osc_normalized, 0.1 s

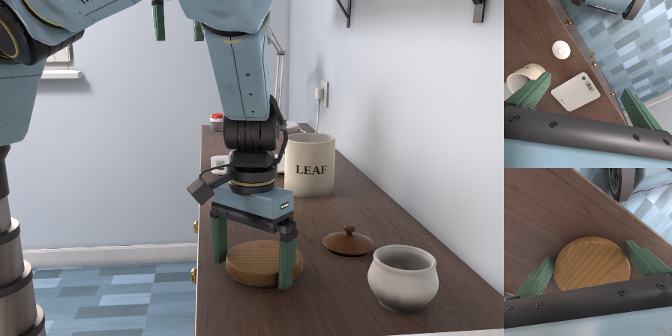R 187 -463 821, 0 1 -100, -1 100 1, 110. L 415 -74 1143, 0 0 -100, 0 100 0, 110. Camera -302 -869 1147, 74 61 -27, 64 -77 0

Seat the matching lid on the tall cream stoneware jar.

[0.000, 0.000, 0.000, 0.000, 0.000, 0.000, -0.64, 0.000, 0.000, 0.000, 0.000, 0.000, 0.000, -1.00]
